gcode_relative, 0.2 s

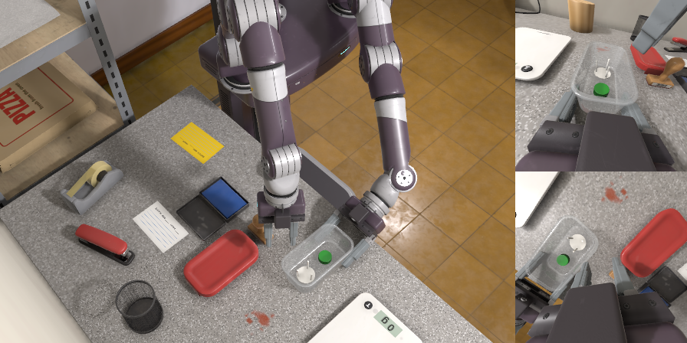R 430 -415 94, 14 -18 -97, -61 -79 5, 41. L 500 -321 18, -1 -94 -34, -100 1 0, 77. Camera 912 -819 1233, -46 35 -82, 66 75 -6

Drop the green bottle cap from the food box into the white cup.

T1 G91 G1 X17.6 Y15.4 Z-0.8 A1.3 B1.3 C7.6 S40.6
T2 G91 G1 X0.0 Y0.0 Z0.0 A0.0 B0.0 C0.0 S67.1
